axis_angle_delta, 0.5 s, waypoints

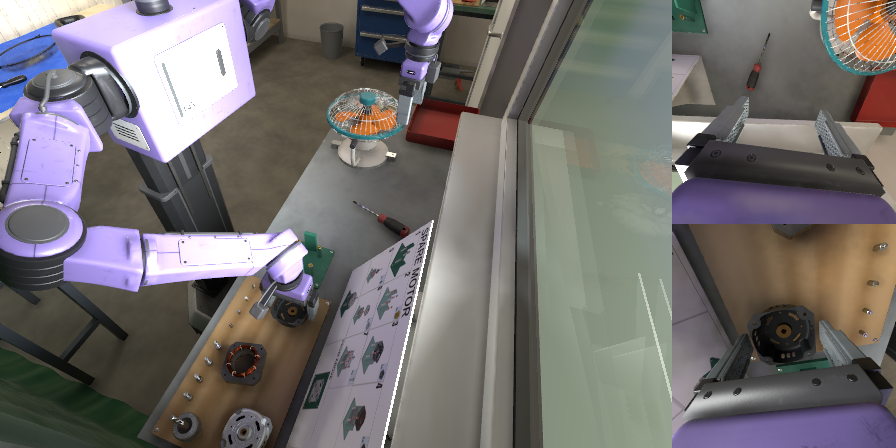R 468 -233 38, -1 0 -100, -99 -14 1, 94. L 537 236 311, 0 0 -100, 0 100 0, 94. Base. Camera 721 -513 755, -29 58 -76, 89 46 1

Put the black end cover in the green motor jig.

right position: 0.0 0.0 -0.1; rotation: 0.07 -1.00 -0.01 0.6; gripper: 5.4
left position: 0.0 0.0 0.0
base: 0.0 0.0 0.0
